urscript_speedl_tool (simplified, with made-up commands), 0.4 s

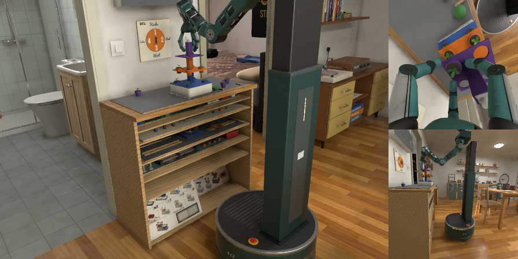R -33 229 1857, 0 100 0, -33 0 -94, 57, tips 0 -37 153, 32 18 152, -32 18 152. Base. Camera 1307, -2 37 93, 100 4 0

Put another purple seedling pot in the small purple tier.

speedl(in_tool([0.034, -0.071, -0.066, -0.01, -0.03, 0.04]), a=5)
rq_move(138)
set_thumb([0.000, 0.000, 0.000])
set_index([0.000, 0.000, 0.000])
set_middle([0.000, 0.000, 0.000])
set_base([0.000, 0.000, 0.000])
